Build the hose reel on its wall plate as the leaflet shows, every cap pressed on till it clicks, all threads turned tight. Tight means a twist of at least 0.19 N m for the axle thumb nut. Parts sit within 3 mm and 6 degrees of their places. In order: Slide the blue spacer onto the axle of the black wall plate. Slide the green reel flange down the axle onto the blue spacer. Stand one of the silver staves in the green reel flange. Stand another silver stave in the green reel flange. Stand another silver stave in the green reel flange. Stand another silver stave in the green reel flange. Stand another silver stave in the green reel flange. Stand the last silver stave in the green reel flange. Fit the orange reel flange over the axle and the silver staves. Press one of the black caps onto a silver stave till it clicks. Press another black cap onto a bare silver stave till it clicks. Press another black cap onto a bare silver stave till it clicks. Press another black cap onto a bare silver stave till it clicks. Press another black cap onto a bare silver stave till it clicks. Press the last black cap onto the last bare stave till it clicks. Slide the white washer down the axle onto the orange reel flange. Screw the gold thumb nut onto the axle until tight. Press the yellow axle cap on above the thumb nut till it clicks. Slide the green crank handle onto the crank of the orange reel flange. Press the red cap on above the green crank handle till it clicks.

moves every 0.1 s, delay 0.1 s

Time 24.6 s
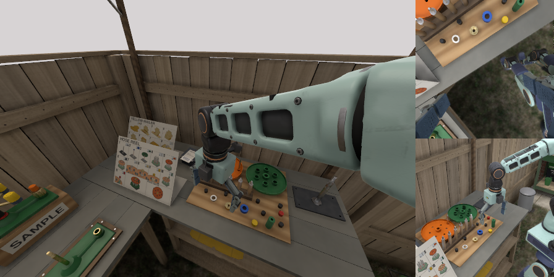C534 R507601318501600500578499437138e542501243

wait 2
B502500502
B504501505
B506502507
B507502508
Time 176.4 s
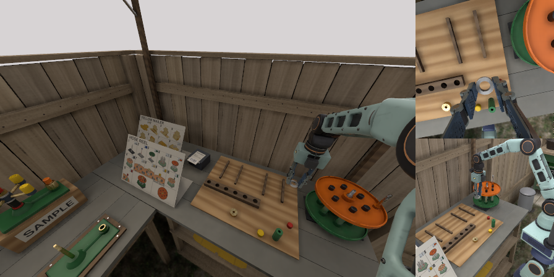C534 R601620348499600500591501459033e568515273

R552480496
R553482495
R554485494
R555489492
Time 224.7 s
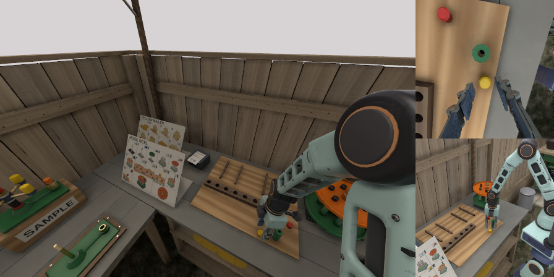C534 R562664317499600500498500400044e553516278

R500513500
hold
hold
R500499500500500500460
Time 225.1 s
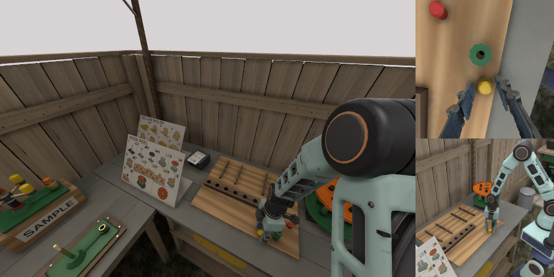C534 R562670317500600500497500400044e553519282

R500500500500500500460
R500500501500500500460
R500500500
hold
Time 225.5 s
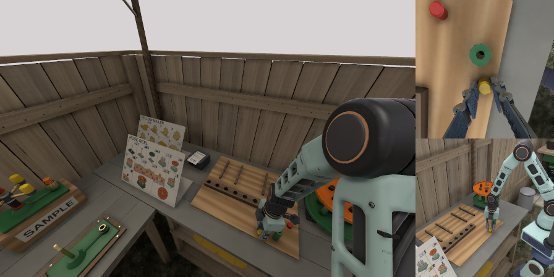C534 R562670317500600500497500400026e553519282

hold
hold
hold
R501485500500496500500
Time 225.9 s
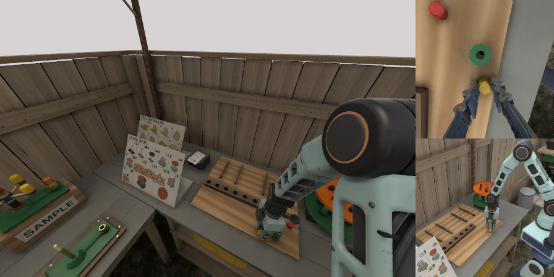C534 R562670317500600500497500400025e553519282

R504468501500492500500
R512457502500489500500
R520454504500486500500
R529455507500484500500
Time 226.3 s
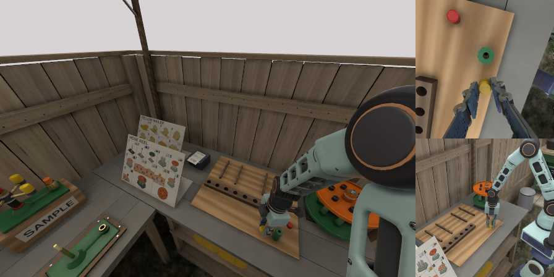C534 R565658318500600500507500400025e553512273

R536460508500485500500
R542466510499485500500
R546471511499484499500
R549475512500484499500
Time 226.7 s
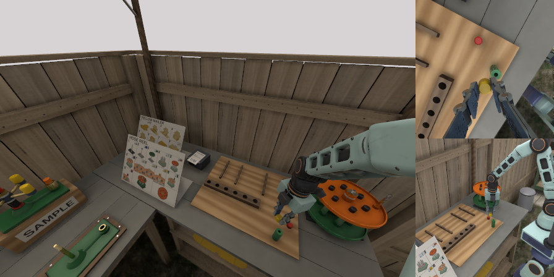C534 R579640321499600500530501404025e558508262

R550479512500485500500
R551481512500485500500
R551482512500484499500
R550482512501485499500
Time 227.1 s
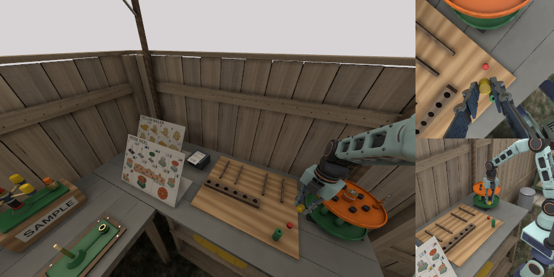C534 R601630326499600500551500414025e565510263

R550481512501485499500
R550481512500485499500
R550482512500484499500
R551483512500484499500
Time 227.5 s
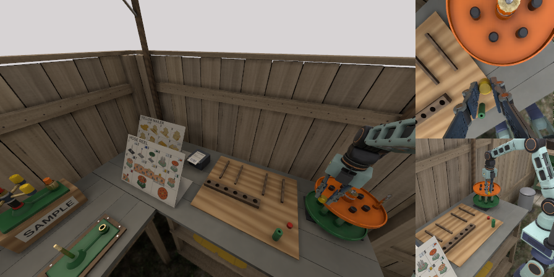C534 R622622332499600500570501428025e575515267

R552483512501485499500
R552486512501485500500
R550489512500485500500
R542498510500488499500
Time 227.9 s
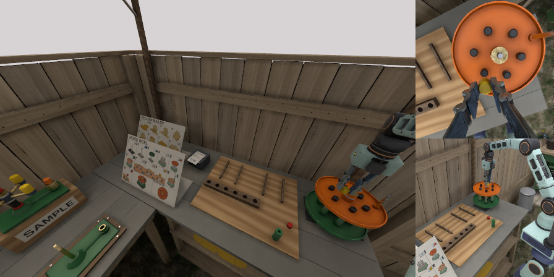C534 R645615337498600500584501446025e588524273

R528505507501491499500
R514505504501495499500
hold
hold
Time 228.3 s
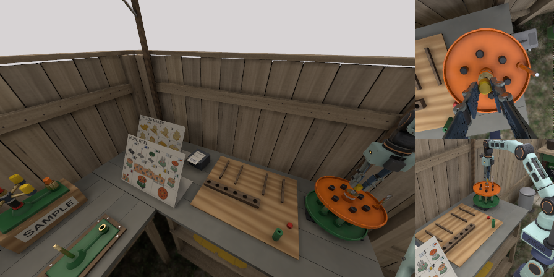C534 R658616340498600500591501458025e597535277

hold
R500500500
hold
R500502500
R499505498499500499500
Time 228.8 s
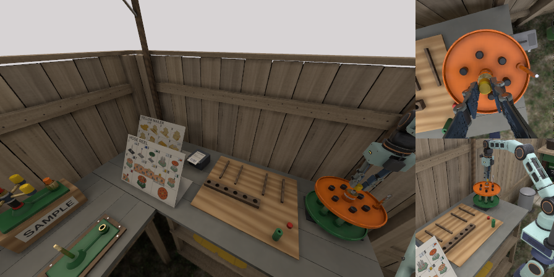C534 R658616340499600500591501458025e597535277

R499510498
R499515499499500499500
R501517500
R501514500
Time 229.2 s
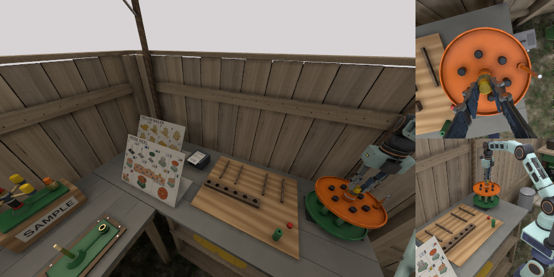C534 R658620339500600499591499458025e597535277

R500511500
R500513500
R500518500
R500522500
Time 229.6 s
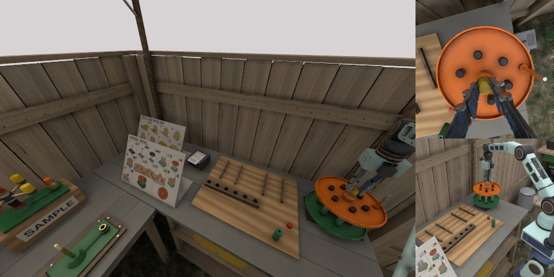C534 R658622340501600499591499458025e598535278

R500524500
hold
hold
hold
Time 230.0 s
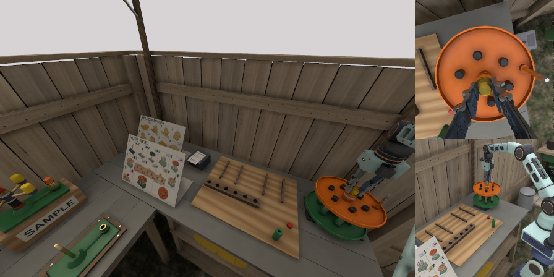C534 R658624340501600500591499458026e598535279

R500509500
R500501500499499501516
R500499499
hold
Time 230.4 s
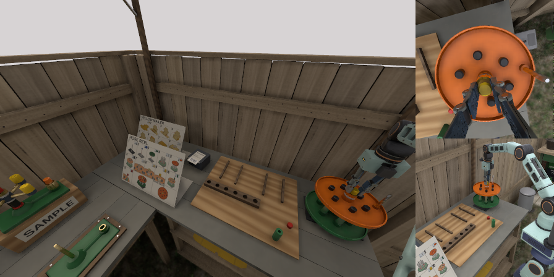C534 R658624339500600499591499459025e597535278

hold
hold
hold
R499487499
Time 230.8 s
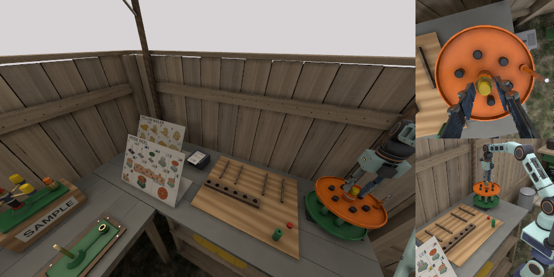C534 R658624339500600499591499459041e597535277

R495476497500500500503
R484476486
R471484476501500500500
R463493470
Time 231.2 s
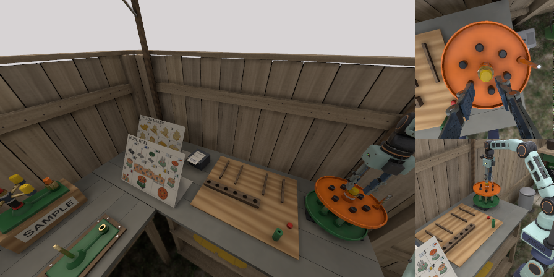C535 R653616335501600499591499459044e594530274

R459502470501500500500
R456511475501500500500
R455516480
R454520484500500500500
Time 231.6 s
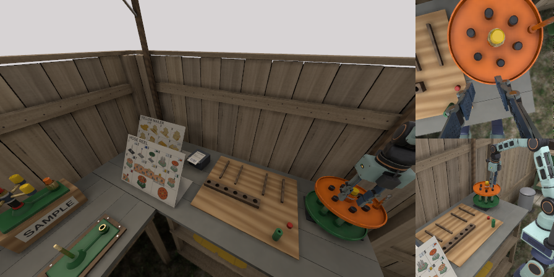C534 R635617324502600502591499459044e581514262

R454523488501500500500
R454524490
R455525492501500500500
R455526494
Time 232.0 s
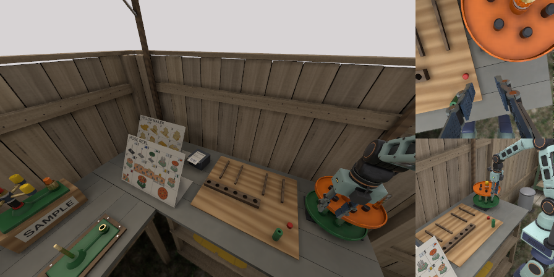C534 R615627318502600503591499459044e571508256

R455526494501500500500
R456526494
R456527494501500500500
R456528495501500500500
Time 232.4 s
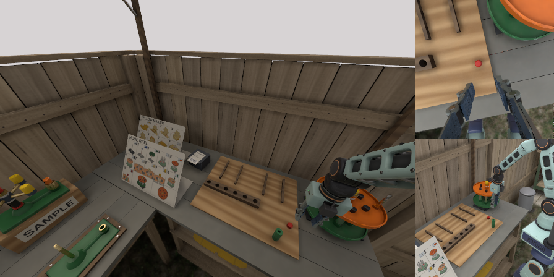C534 R596638316503600505591499459044e565507255

R459528496501500500500
R467525496
R477520497501500501500
R488512498
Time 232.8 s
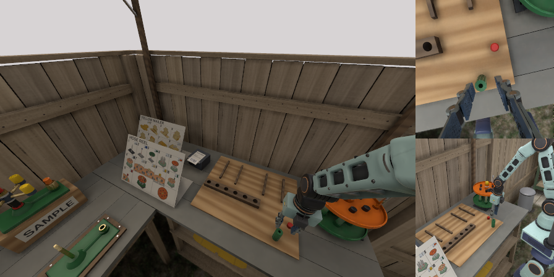C534 R580649313504600506591499459044e561507259

hold
hold
R500500500500500500500
hold
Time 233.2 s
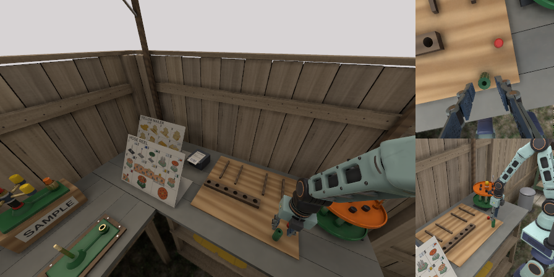C534 R578651313503600507591500459044e561508261

hold
R500504500
R499508500
R499514500
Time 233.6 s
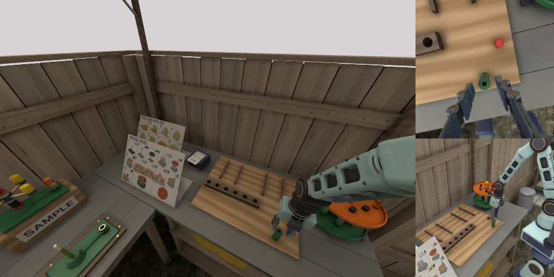C534 R578653313503600507591500459044e561508262

R500518500
R500520500
R500518501
R500511500
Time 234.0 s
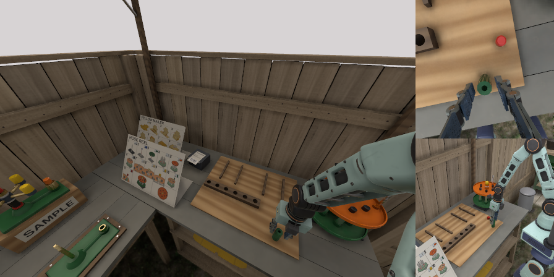C534 R578660313503600507591500459044e563511268

hold
R500500500
R500500500500500500460
R500500500500500500460
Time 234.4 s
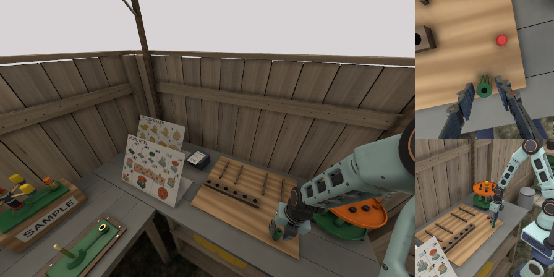C534 R578662313503600507591500459044e564513271

R500500500500500500460
R500500500500500500467
hold
hold
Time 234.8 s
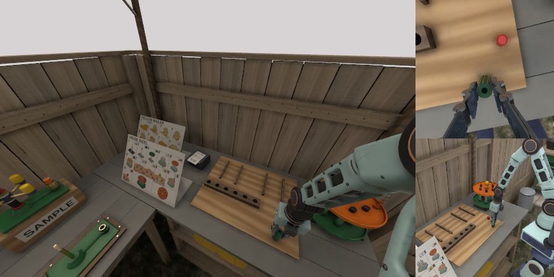C534 R578662313503600507591500459027e564513270

hold
hold
R506490501
R514479502
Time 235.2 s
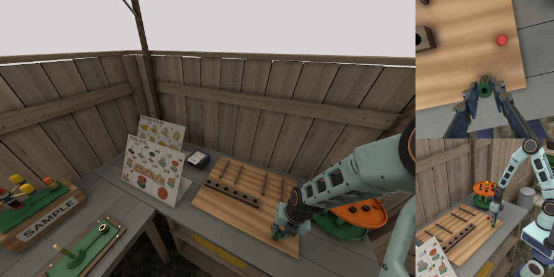C534 R578662313503600507591500459026e564513270

R525470503
R535467504
R539466504
R540467504
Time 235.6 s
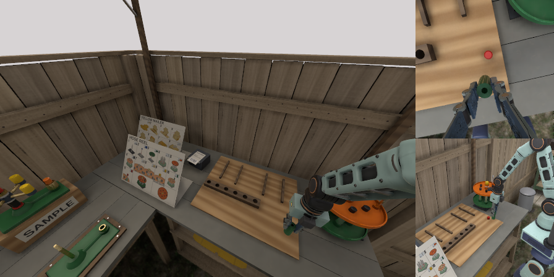C534 R590649315503600507591500459026e566509261

R540467505
R541467505
R542467505
R541467505
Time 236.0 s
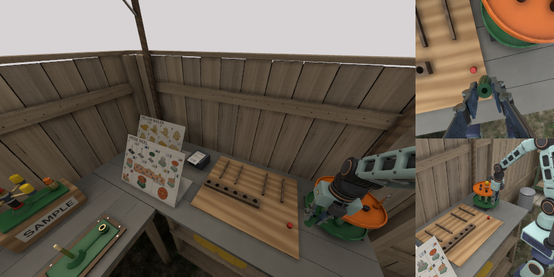C534 R608634317503600507591500459026e568507255

R541468505
R541468505501500499500
R541468505
R541468505
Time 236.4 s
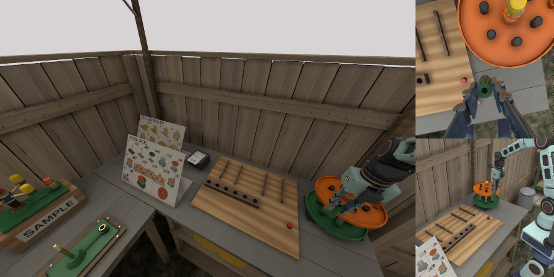C534 R625620319503600508591500459026e572508254

R542469505
R543470506
R545472507
R546475508
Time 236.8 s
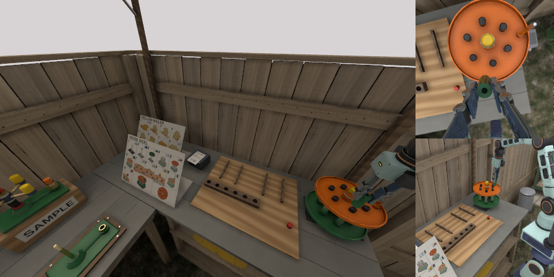C534 R644607322503600508591500459026e579511256

R548479509
R548483511
R550491513
R549499514
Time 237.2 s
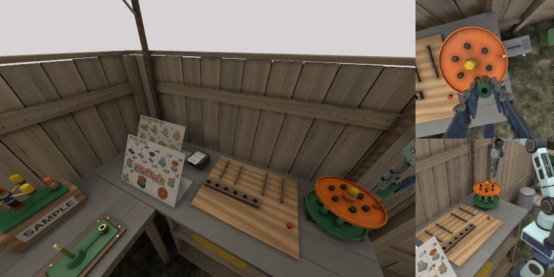C534 R664598326503600507591500459026e592521263

R541506512
R528510508
R514507505501500499500
hold
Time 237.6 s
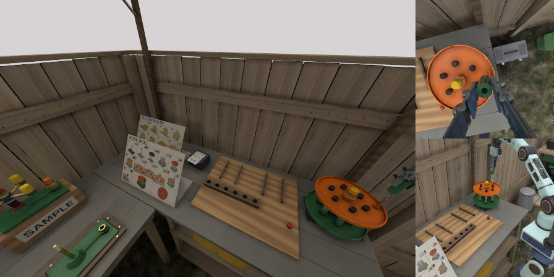C534 R679601330503600507591500459026e606539271

hold
hold
R499502498499500500500
R498506495498500499500
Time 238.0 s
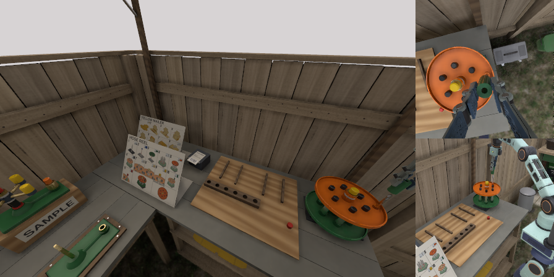C534 R680601330503600508591500459026e607540271

R498510496
R499514498
R500521500
R500526500
